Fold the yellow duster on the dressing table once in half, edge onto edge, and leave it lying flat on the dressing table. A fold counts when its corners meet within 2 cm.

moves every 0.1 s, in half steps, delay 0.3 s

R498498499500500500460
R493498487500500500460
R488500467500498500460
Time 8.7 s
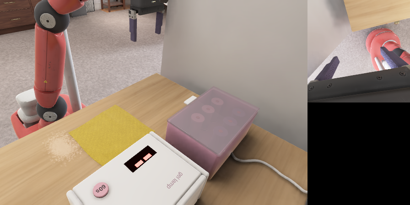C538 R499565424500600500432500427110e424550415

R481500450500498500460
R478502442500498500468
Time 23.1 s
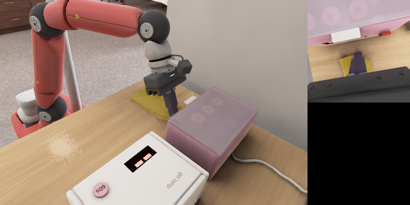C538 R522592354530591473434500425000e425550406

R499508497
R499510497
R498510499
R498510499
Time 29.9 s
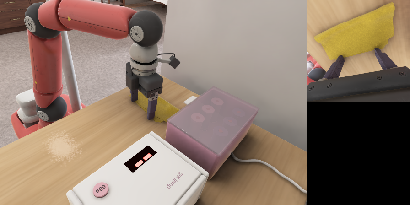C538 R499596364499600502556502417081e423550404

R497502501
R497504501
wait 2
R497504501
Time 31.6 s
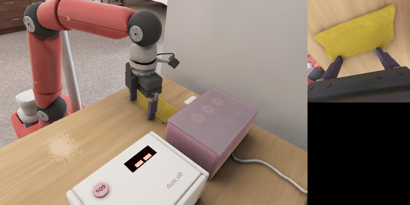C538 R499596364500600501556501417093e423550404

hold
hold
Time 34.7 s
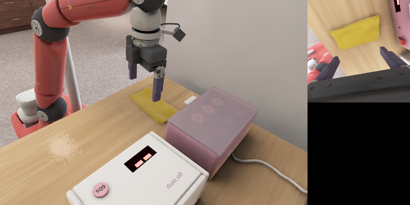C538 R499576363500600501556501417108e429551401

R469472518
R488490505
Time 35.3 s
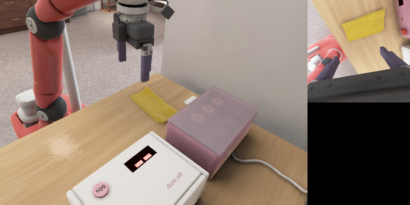C538 R492567368500600501556501417108e425550403

hold
hold
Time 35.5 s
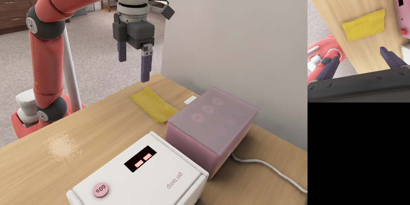C538 R492567368500600501556501417108e425550403

hold
hold
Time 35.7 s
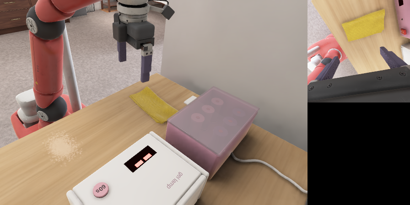C538 R492567368500600501556501417108e425550403

hold
hold
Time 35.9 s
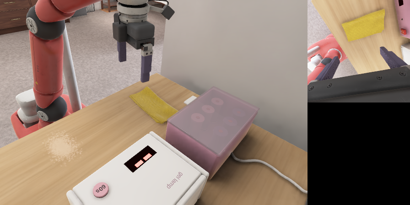C538 R492567368500600501556501417108e425550403

hold
hold
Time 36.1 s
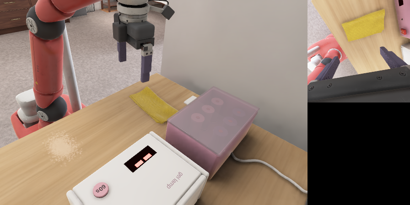C538 R492567368500600501556501417108e425550403

done
